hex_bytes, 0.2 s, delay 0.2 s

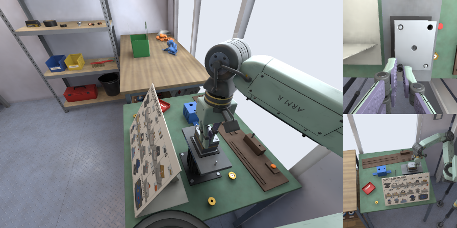R 112 353 274, 0 100 -3, 97 1 26, 8. Base. Head 0 42. Camera 586, 0 67 74, 100 0 0

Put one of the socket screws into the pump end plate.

8037D87FF81681FD86FFF800800800800800
